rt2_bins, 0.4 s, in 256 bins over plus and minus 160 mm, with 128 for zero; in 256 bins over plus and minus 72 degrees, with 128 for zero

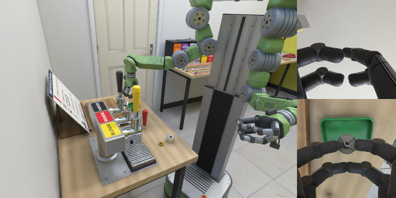R 340 -463 88, 0 1 -100, -100 9 0, 18, tips 18 -17 131, 18 18 131, -18 6 130, -18 -6 130. L 520 282 293, 92 -36 -16, 40 85 35, 0, tips 0 0 146, 18 -11 108, -18 -11 108, -18 11 108. Base. Camera 1010 352 605, -64 -62 -45, -71 70 4

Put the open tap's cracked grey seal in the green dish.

0 127 127 119 128 128 128 249 128 128 128 128 128 128 128 128 128 128 128 128 128 128 128 128 128 128 255 128 128 128 128 128 128 128 128 128 128 128 128 128 128 128
